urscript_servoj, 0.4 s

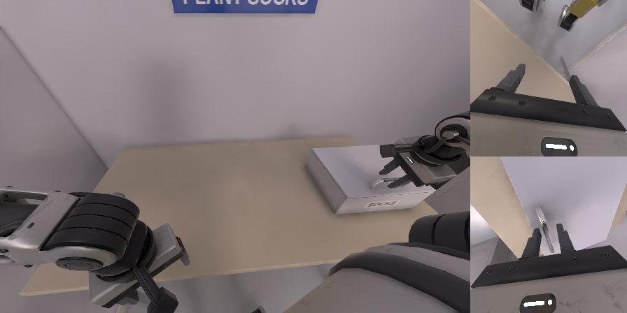R joints 113 133 -102 122 -112 89 -80, 192 -572 988, 18 -23 -96, 91 -34 25, 32. L joints 101 24 -109 136 86 -72 122, 248 62 956, 0 0 -100, -19 98 0, 89. Torso joints 454. Base. Head -26 41. Camera 116 -36 1335, 68 -33 -66, -43 -90 0
servoj([1.9683, 2.3148, -1.7861, 2.1265, -1.9506, 1.5536, -1.3941]) # right
rq_move(181) # right
servoj([1.7554, 0.4170, -1.9105, 2.3696, 1.4979, -1.2642, 2.1222]) # left
rq_move(50) # left
set_torso([0.454])
set_base([0.000, 0.000, 0.0000])
set_head([-0.4495, 0.7194])

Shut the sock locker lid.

servoj([1.9712, 2.2945, -1.6586, 2.1510, -1.8762, 1.6827, -1.3896]) # right
rq_move(159) # right
servoj([1.7542, 0.4159, -1.9116, 2.3683, 1.4965, -1.2639, 2.1222]) # left
set_base([0.000, 0.000, 0.0004])
set_head([-0.4482, 0.7185])
